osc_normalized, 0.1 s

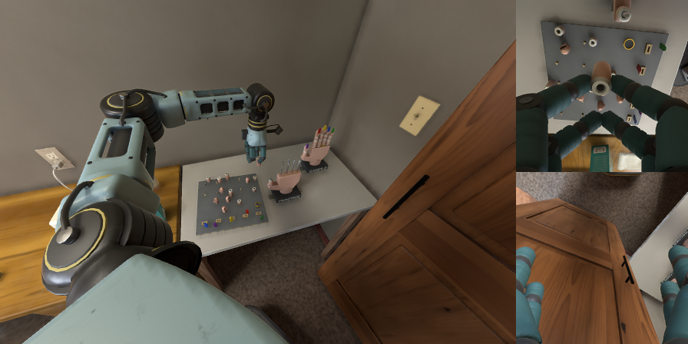R 398 -189 605, 0 0 -100, 0 100 0, 112, tips 19 -66 131, 19 66 131, -19 66 131, -19 -66 131. L 480 367 230, -7 6 -100, -57 -82 -1, 12, tips 19 13 130, 19 -15 131, -19 -6 128, -19 6 128. Base. Head 39 46. Camera 116 52 651, 54 44 -72, 63 -78 0

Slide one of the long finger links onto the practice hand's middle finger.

[0.000, 0.000, 0.000, 0.000, 0.000, 0.000, -1.00, 0.000, 0.000, 0.000, 0.000, 0.000, 0.000, 0.000, 0.000, 0.000, 0.000, 0.000, 0.000, 0.082, -0.093, 0.072, 0.000, 0.000, 0.000, 0.99, 0.000, 0.000, 0.000, 0.000, 0.000, 0.000, 0.000, 0.000, 0.000, 0.000, 0.000, 0.000, 0.000, 0.000, 0.000, 0.000, 0.000]
